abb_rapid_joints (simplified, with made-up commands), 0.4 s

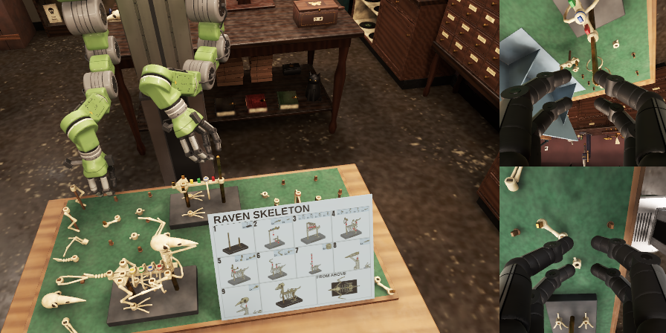R joints 0 -23 84 45 130 135 -49, 484 -197 133, 0 0 -100, -100 1 0, 19, tips 18 -17 147, 18 17 147, -18 17 147, -18 -18 146. L joints -23 -10 82 50 83 151 93, 533 148 271, 25 45 -86, -87 50 1, 24, tips 18 20 147, 18 -20 147, -18 -20 146, -18 23 147. Torso joints 833. Base. Camera 1360 178 979, -72 8 -69, 14 99 -4
T_ROB_R: MoveAbsJ [-0.3,-23.1,84.4,44.6,129.7,134.5,-49.1], v10, fine, tool0;
T_ROB_R: g_MoveTo 18.7;
T_ROB_R: Set_thumb [18.5,-17.4,147.0];
T_ROB_R: Set_index [18.4,17.3,146.7];
T_ROB_R: Set_middle [-18.4,17.1,146.6];
T_ROB_R: Set_ring [-18.4,-17.5,146.5];
T_ROB_L: MoveAbsJ [-22.6,-9.7,81.6,50.3,83.0,151.5,92.8], v10, fine, tool0;
T_ROB_L: g_MoveTo 24.2;
T_ROB_L: Set_thumb [18.5,19.7,146.7];
T_ROB_L: Set_index [18.4,-20.5,146.5];
T_ROB_L: Set_middle [-18.4,-19.9,146.5];
T_ROB_L: Set_ring [-18.4,22.5,147.2];
Set_torso [833.5];
Set_base [0.0,0.0,0.0];

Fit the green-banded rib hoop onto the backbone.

T_ROB_R: MoveAbsJ [-0.3,-22.5,82.4,46.4,129.4,135.0,-49.3], v20, fine, tool0;
T_ROB_R: g_MoveTo 18.3;
T_ROB_R: Set_thumb [18.5,-16.9,146.3];
T_ROB_R: Set_index [18.4,17.2,146.7];
T_ROB_R: Set_middle [-18.4,17.3,146.7];
T_ROB_R: Set_ring [-18.4,-17.0,146.7];
T_ROB_L: MoveAbsJ [-14.9,-9.4,87.8,47.2,91.6,150.5,72.5], v150, fine, tool0;
T_ROB_L: g_MoveTo 24.8;
T_ROB_L: Set_index [18.4,-21.0,147.1];
T_ROB_L: Set_middle [-18.4,-20.2,146.2];
T_ROB_L: Set_ring [-18.4,19.7,147.0];
Set_torso [837.2];
